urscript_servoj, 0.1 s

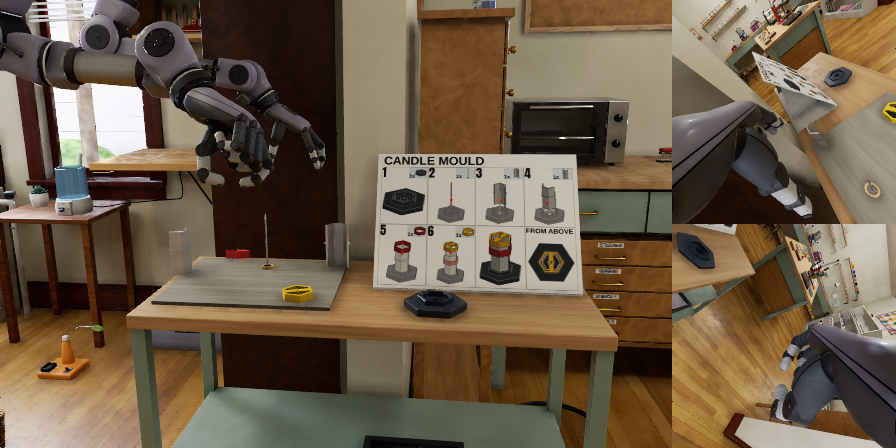R joints -24 4 109 -24 -47 2, 343 -367 292, 3 -45 -89, 100 5 1, 11, tips 16 27 108, 22 62 109, 5 44 74, -11 40 66, -27 37 59. L joints -30 -10 111 -6 -44 -5, 299 223 241, 0 0 -100, -100 0 0, 96, tips 15 12 123, 26 -105 124, 5 -106 125, -16 -106 122, -40 -102 103. Torso joints 805. Base. Camera 609 -1176 443, -15 96 -24, 99 15 -2
servoj([-0.4267, 0.0748, 1.9034, -0.4204, -0.8231, 0.0329]) # right
rq_move(227) # right
set_thumb([0.016, 0.027, 0.108]) # right
set_index([0.022, 0.062, 0.109]) # right
set_middle([0.005, 0.044, 0.074]) # right
set_ring([-0.011, 0.040, 0.066]) # right
set_little([-0.027, 0.037, 0.059]) # right
servoj([-0.5151, -0.1776, 1.9332, -0.0984, -0.7704, -0.0911]) # left
rq_move(0) # left
set_thumb([0.015, 0.012, 0.123]) # left
set_index([0.026, -0.105, 0.124]) # left
set_middle([0.005, -0.106, 0.125]) # left
set_ring([-0.016, -0.106, 0.122]) # left
set_little([-0.040, -0.102, 0.103]) # left
set_torso([0.805])
set_base([0.000, 0.000, 0.0000])

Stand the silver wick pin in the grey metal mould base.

servoj([-0.4987, 0.0654, 1.9474, -0.4599, -0.7993, 0.0284]) # right
rq_move(234) # right
set_thumb([0.016, 0.028, 0.108]) # right
set_index([0.022, 0.061, 0.109]) # right
set_little([-0.027, 0.038, 0.060]) # right
servoj([-0.5150, -0.1794, 1.9328, -0.1012, -0.7690, -0.0913]) # left
